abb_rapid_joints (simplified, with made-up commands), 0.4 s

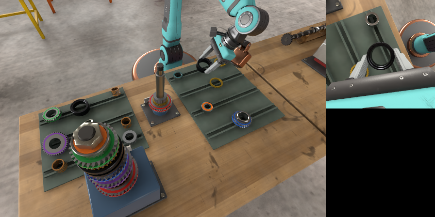R joints -6 -6 112 -24 91 -76, 531 -47 63, -23 -44 -87, -97 13 20, 65. Camera 1014 -424 559, -54 21 -82, 34 94 1
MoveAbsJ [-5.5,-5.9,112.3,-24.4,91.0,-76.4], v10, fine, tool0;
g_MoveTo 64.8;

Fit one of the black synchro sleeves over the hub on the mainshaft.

MoveAbsJ [2.4,-5.3,100.8,-25.2,93.5,-86.9], v300, fine, tool0;
g_MoveTo 56.8;
